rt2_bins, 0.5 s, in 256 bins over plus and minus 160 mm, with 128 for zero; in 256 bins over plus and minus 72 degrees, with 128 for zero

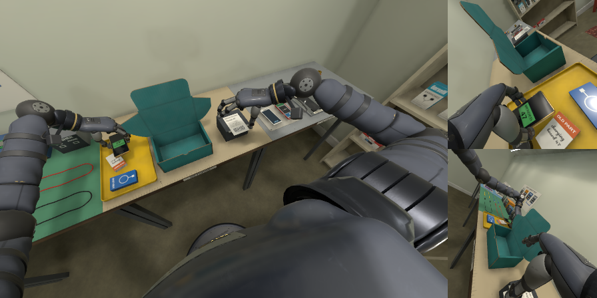R 420 -242 199, 22 31 -93, 53 76 38, 96, tips 15 -12 123, 23 106 124, 6 106 125, -10 40 66, -21 39 60. L 633 177 80, 0 0 -100, -7 100 0, 53, tips 15 -11 124, 24 -79 125, 6 -79 125, -10 -42 56, -22 -41 51. Base. Camera 114 -34 568, 49 -26 -83, -47 -88 0

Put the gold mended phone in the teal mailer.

0 128 128 128 128 128 128 0 128 128 128 128 128 128 128 128 128 128 128 128 128 128 128 56 122 155 128 128 172 154 128 128 128 128 128 128 128 128 128 128 128 128 128 128 128 128 128 128
